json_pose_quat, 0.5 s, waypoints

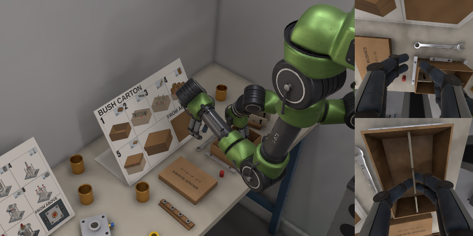R 391 -21 57, -12 0 -99, -99 -2 12, 0, tips 0 -7 145, 12 7 146, -12 7 146. L 480 79 113, 0 0 -100, 1 -100 0, 20, tips 0 19 146, 12 -18 147, -12 -18 147. Base. Camera -241 997 1249, 50 -54 -68, -73 -69 2
{"right": {"position": [0.391, -0.021, 0.057], "rotation": [0.041, 0.711, -0.700, -0.042], "gripper": 0.000, "thumb": [0.000, -0.007, 0.145], "index": [0.012, 0.007, 0.146], "middle": [-0.012, 0.007, 0.146]}, "left": {"position": [0.480, 0.079, 0.113], "rotation": [0.000, 1.000, 0.003, 0.000], "gripper": 0.020, "thumb": [0.000, 0.019, 0.146], "index": [0.012, -0.018, 0.147], "middle": [-0.012, -0.018, 0.147]}, "base": [0.000, 0.000, 0.000]}

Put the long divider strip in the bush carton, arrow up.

{"right": {"position": [0.391, -0.021, 0.047], "rotation": [0.040, 0.712, -0.700, -0.042], "gripper": 0.001, "thumb": [0.000, -0.006, 0.144], "index": [0.012, 0.006, 0.146], "middle": [-0.012, 0.006, 0.146]}, "left": {"thumb": [0.000, 0.019, 0.145]}}
